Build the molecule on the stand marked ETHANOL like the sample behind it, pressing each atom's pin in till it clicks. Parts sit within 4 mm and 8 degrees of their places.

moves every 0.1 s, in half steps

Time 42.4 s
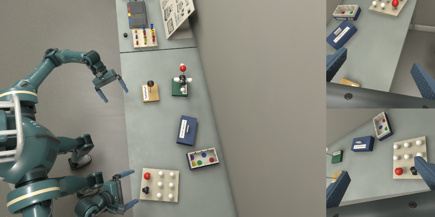C568 R485742260567564537516537408110e422736176 L458761367549563439413540472110e371763425

hold
R500496500 L500496500
R500486500e500486500 L500486500e500486500
R500470500e500470500 L500470500e500470500
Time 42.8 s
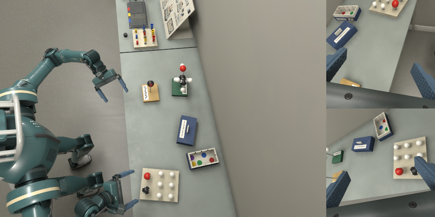C568 R485740260567564537516537408110e421735176 L458758367549563439413540472110e371762425

R500456500e500456500 L500456500e500458500
R500448500e498446499 L500446500e502452501
R500448500e498446499 L500446500e502452501
R500450500e500450500 L500450500e502454501
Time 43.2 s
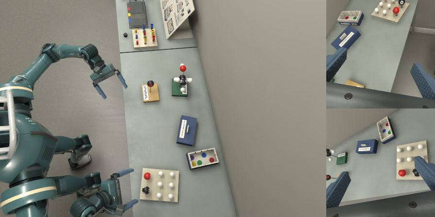C568 R485729260567564537516537408110e421724176 L458748367549563439413540472110e372752425

R500456500e500456500 L500458500e500458500
R500458500e500458500 L500458500e500458500
R500460500e500460500 L500462500e498458499
R500456500e500456500 L500456500e500456500
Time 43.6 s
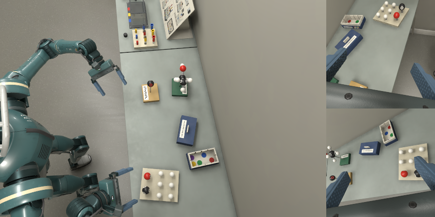C568 R485720260567564537516537408110e421715176 L458739367549563439413540472110e372743425

R500458500e500458500 L500458500e500456500
R500458500e500458500 L500458500e500456500
R500462500e502464501 L500462500e498458499
R500472500e504474499 L500472500e494464500
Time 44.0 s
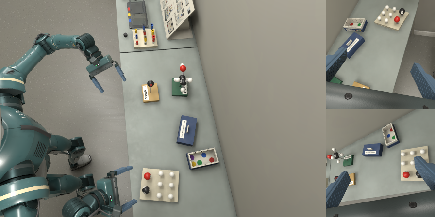C568 R485712260567564537516537408110e421706176 L458730367549563439413540472110e372734425

R500486500 L500486500
hold
hold
hold
hold
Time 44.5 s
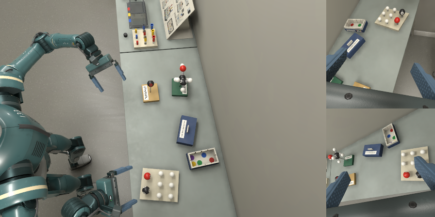C568 R485711260567564537516537408110e421705176 L458730367549563439413540472110e371732425

hold
B501502499
B503505497
B505510494
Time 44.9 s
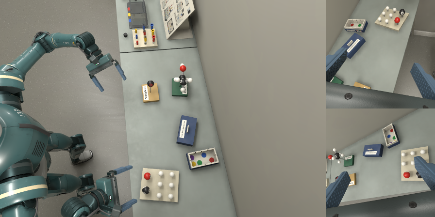C568 R485711261567564537515537408110e421705177 L459729367548563439413540472110e372732426

B508515492
B511520490
B513524487
B515527485
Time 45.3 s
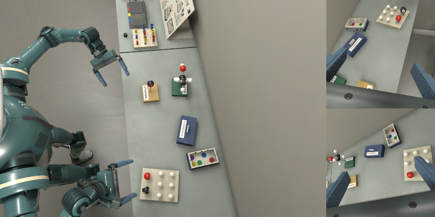C568 R485711267569564535512537408110e419705184 L463730374546563437412540475110e377732434

B517530483
B519533482
B519536481
B520537480
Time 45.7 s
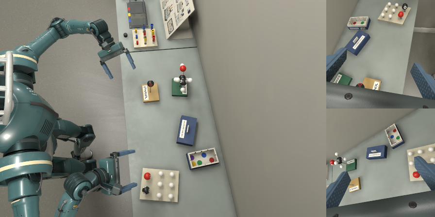C568 R486711276570564531507537407110e415705196 L469730384543563435411540480110e386732448

B521538479
B522539479
L502500500 B522539479
B521538479
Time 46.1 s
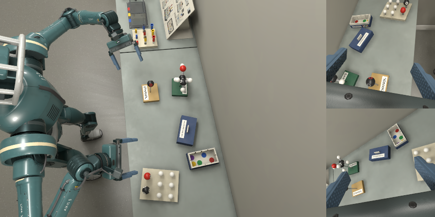C568 R487711286572564526502537407110e412705211 L477730396539563432410540485110e398732465

B520537479
B519535481
B518533482
B517530484
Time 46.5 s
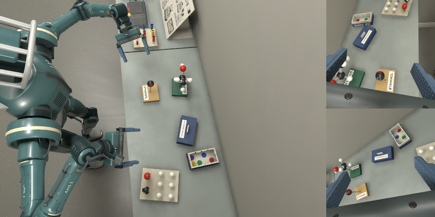C568 R489711295573564522496537407110e409705225 L485730405535563430409540490110e410732479

B515527485
B513523488
B510519490
B508514492
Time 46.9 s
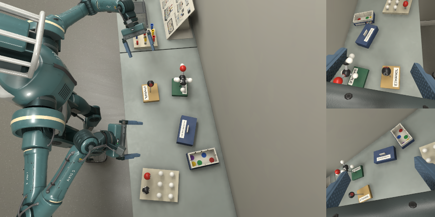C568 R491711302574564520493537407110e408705234 L490730411533562429409540493110e419732488

B505510494
hold
hold
hold
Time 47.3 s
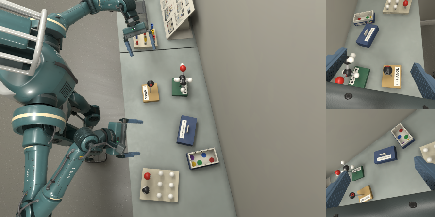C568 R490711302574564519493537407110e408705236 L491729412532563429409540494110e421732490

hold
hold
hold
hold
hold
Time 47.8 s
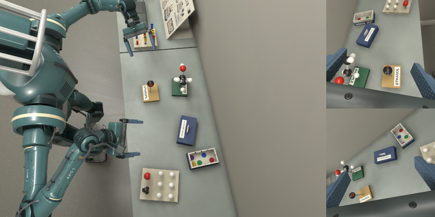C568 R491711302574564519493537407110e408705236 L491729412532563429409540494110e421732490

E491506
E471518
E451531
E444535
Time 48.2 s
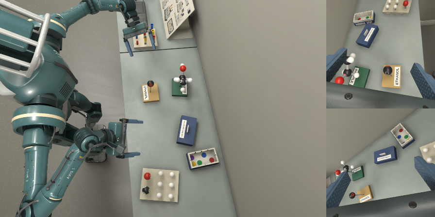C568 R491711302574564519493537407110e408705236 L491729412532563429409540494110e421732490

E458527
hold
hold
hold
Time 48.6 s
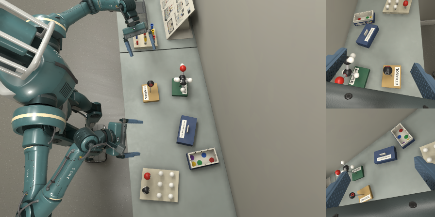C568 R491711302574564519493537407110e408705236 L491729412532563429409540494110e421732490

hold
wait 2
R500500498504504501460 L502512500499498504460
R500498498513510504460 L502526502498494509460
R501498496523520506460 L505548503495488515460
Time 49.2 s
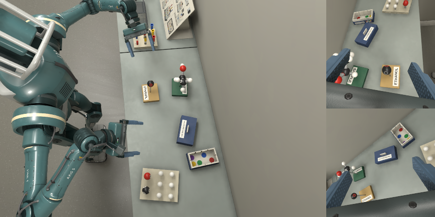C568 R490711302574564520489540409099e408705236 L491732412532563429408537492096e420733490

R501498492534530510460 L507566503491482520460
R500498490543538512461 L511590502489478526465
R500496490547542514500 L511606504489478528500
R500496490550544515500 L511614504489478528500
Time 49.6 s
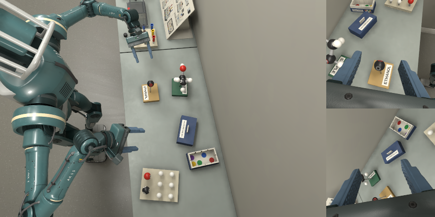C568 R491710300574564520465562430063e408708236 L493749413531563429405520477060e416739490

R500496488552546515500 L509614504491480526500
R500498488552546515500 L507598503494484521500
R500500490550546515500 L506582501495486515500
R500502490550546515500 L504556501496490511500
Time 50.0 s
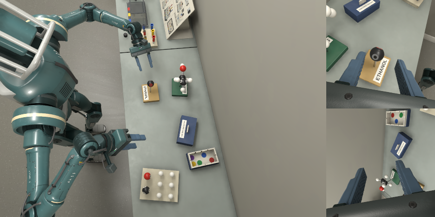C568 R491709298573565519441575471051e409710236 L494770413529564429407503464052e414746488

R498502490550546515500 L502536502
R500504488552546515500 L502516502500498502500
R500506488551546513500
R500508488551546513500
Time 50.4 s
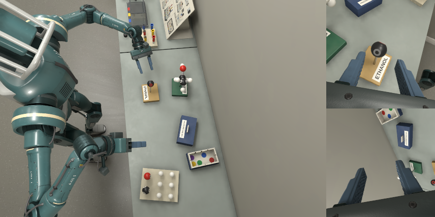C568 R490710296573566519432570520051e410715236 L495775413529564429408500462052e413747488

R498510488550546515500
R500512488550546515500
R500514490550546515500
R500518490550546515500
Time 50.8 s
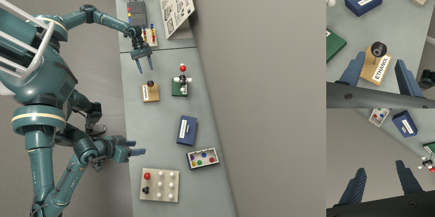C568 R490713293572566519439548563051e411722237 L495775413529564429408500462052e413747488

R498518488550548515500e501532504
R498522488550548515500e499534506
R498524488550548515500
R500526488549546513500
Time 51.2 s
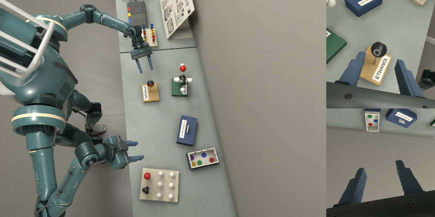C568 R490717291572567519463514592051e411729239 L495774413529564429407500462052e413747488

R500528488549546513500
R498532490550546515500
R498534490550548515500
R498538488550548515500
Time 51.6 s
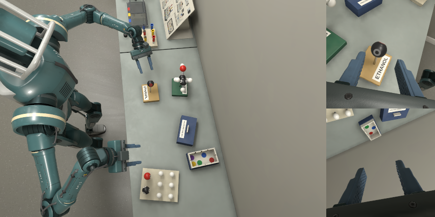C568 R490723288571567519496477597051e411739242 L495775413529564429407500462052e413747488

R498540488550548515500
R498542488547548514500
R500544488547548514500
R500546488549548513500
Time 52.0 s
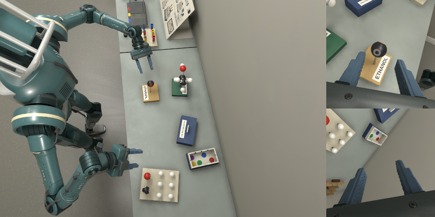C568 R490732286571568518531447579051e409751247 L495774413529564429407500462052e413747488

R498550488550548515500
R498552488548548516500
R498554488548548516500
R498558490547548514500
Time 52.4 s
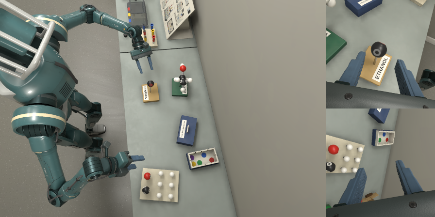C568 R489742283570569518558430541051e406762255 L495774413529564429407500462052e413747488

R498560490547548514500
R498560488547548514500
R498562488547548514500
R498564488547548514500
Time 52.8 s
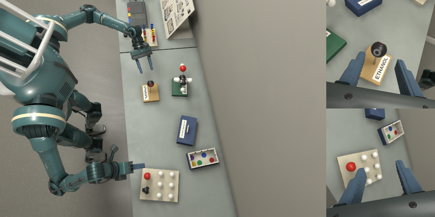C568 R489755281570569518571430493051e401773266 L495774413529564429407500462052e413747488

R496566489547548514500
R496568489547548514500
R498570490547548514500
R498570488547548514500
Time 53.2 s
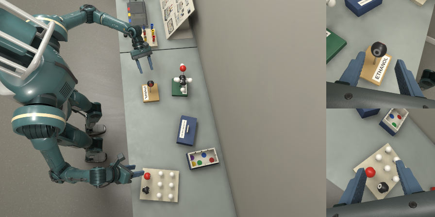C568 R488769279569570519566448447051e396782280 L495774413529564429407500462052e413747488

R498570488547548514500
R496572489546548516500
R498570490546548516500e493518560
R498564490541546513500e494514554
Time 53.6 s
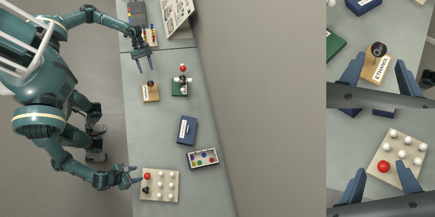C568 R488784276568570519546478414051e394787294 L495774413529564429407500462052e413747488

R499556492534538510500
R497542492526528507500
R499526496517518505500
R500512498
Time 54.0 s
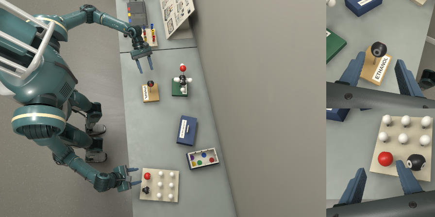C568 R488793275569571518527499404051e394788302 L495774413529564429407500462052e413747488

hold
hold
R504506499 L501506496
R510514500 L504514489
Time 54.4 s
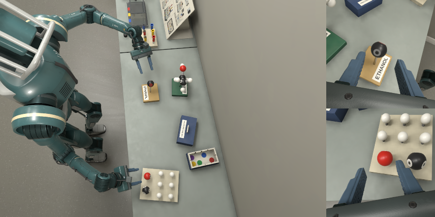C568 R488794275568571518526500403051e394788302 L495775413529564429407500462052e413747488

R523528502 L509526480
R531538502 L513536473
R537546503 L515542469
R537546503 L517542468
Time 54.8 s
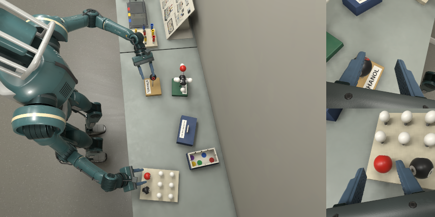C568 R495802275568571518526500403051e397788303 L498782407529564429407500462052e416751484

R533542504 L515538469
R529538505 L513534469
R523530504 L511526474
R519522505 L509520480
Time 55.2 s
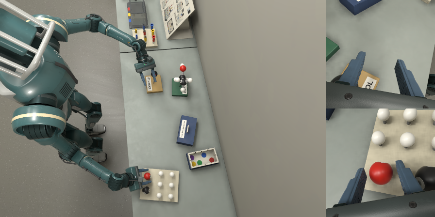C568 R501809276568571518526500403051e400788304 L500789401529564429407500462052e419755479

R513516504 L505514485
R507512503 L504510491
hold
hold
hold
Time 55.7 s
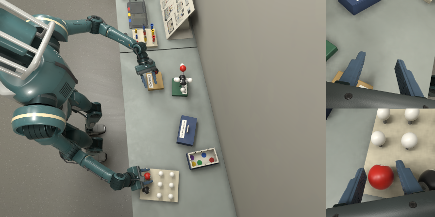C568 R502811276569571518526500403051e401788305 L501791400529564429407500462052e420756477

L499494504
L496486513
L497472527
L502462542
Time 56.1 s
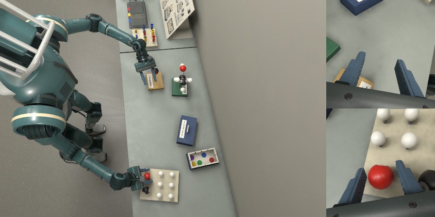C568 R502811276569571518526500403051e401788305 L500787404530564429408501462052e419754479

L510456557
L516456566
L517462572
L516470576
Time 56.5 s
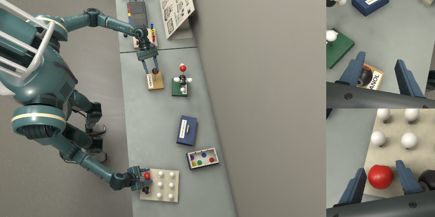C568 R502811276569571518526500403051e401788305 L504778417529564429408500462052e418749484

L508486578
L500498575
L494506558
L497506539
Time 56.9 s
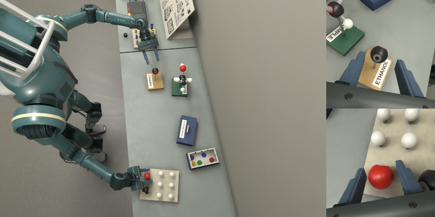C568 R502811276569571518526500403051e401788305 L504778431529564429407500462052e415746487

L499504516
R502500500
hold
L500500500
L500502500
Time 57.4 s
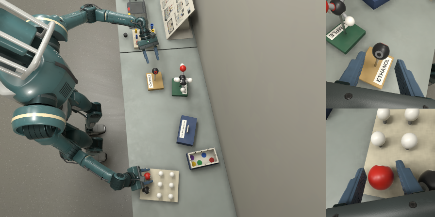C568 R502811276568571518526500403051e401788305 L504778432529564429407500462052e414746488

L501506496
L504514487
L508526476
L511536470
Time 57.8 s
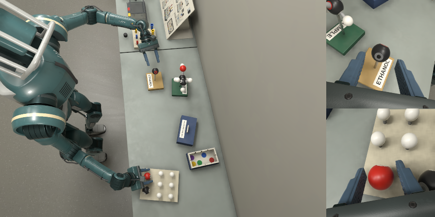C568 R502811276569571518526500403051e401788305 L505782429529564429407500462052e415748486

L512540465
L510536468
L511528472
L510524476
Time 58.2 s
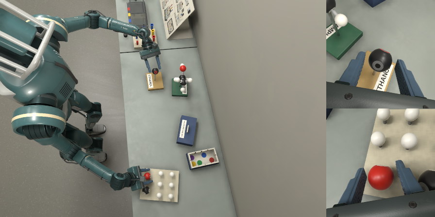C568 R502811276569571518526500403051e401788305 L507789423529564429407500462052e418751482

L507516482
L504510489
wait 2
L500500500
hold
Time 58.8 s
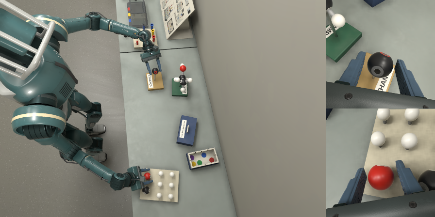C568 R502811276569571518526500403051e401788305 L508791421529564429408500462052e420753480

R500500500500500500484 L500500500500500502460
L500500500500500502460
L500500500500500500460
L500500498500500500461
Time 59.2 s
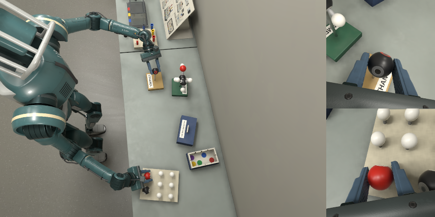C568 R502811276569571518526500403036e401788305 L508791421529565429408500462039e420752480

R500500500500500500497
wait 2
R500496500
R500488500 L500498498
R500470500 L495496495
R500454502500498500500 L490494492
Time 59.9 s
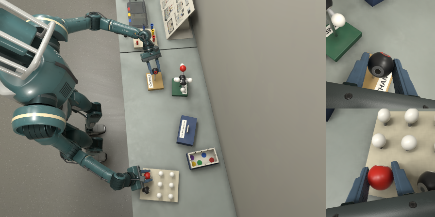C568 R502809276568571518526500403036e402788305 L508790421529565430408500462039e420752480

R504440509496490501500 L483492485
R510434521489482498500 L478492480498500498500
R517440540481470495500e519494470 L473494476
R523448557475458495500e520492466 L469496473
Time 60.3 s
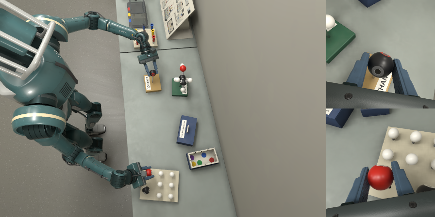C568 R504796281567571521537492407036e405787300 L503790417529564429408500462039e417753482

R527458570470450493500e524490465 L466494472
R528466576470444491500 L467494474
R525470579467442488500 L471498477
R523470579467440488500 L476502478
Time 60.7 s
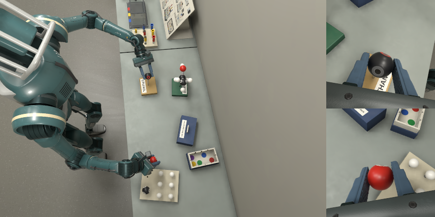C568 R510789296561573529567470432036e411785294 L497790411529564429408500462039e413753484

R521468580469442485500 L483502485
R519470580469442485500 L488500490
R515472581468442483500
R514472579470442481500
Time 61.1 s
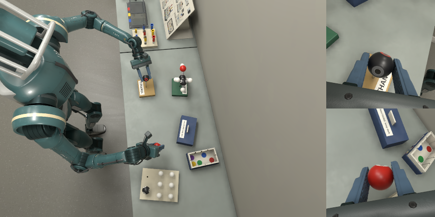C568 R514782313555575536583451474036e420781289 L494790409529564429408500462039e412754484

R512474577470442481500
R508476578470442481500
R506476576470442479500
R504478575470442479500
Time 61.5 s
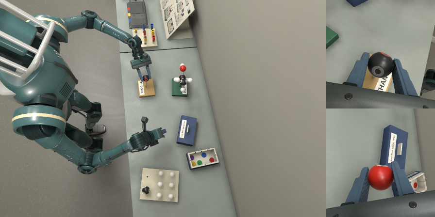C568 R516777329550577541577439521036e428777288 L494790409529564429408500462039e412754484

R503480573470444479500
R501482571470444479500
R499482571472442479500
R496484568471442477500
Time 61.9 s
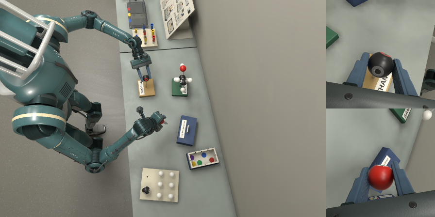C568 R516774344544579543550439562036e438772289 L494790409529564429408500462039e412754484

R494486566471444477500
R492488567469444477500
R490488565470442479500
R487490561470442479500
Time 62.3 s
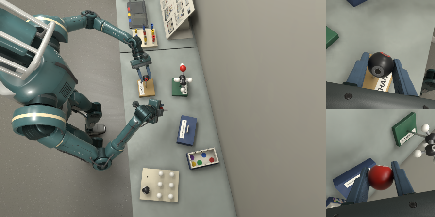C568 R515771358539582542510451587036e446766292 L494790409529564429408500462039e412754484

R485492562472442479500
R483492562472442479500
R482492558472442479500
R482494556472442479500
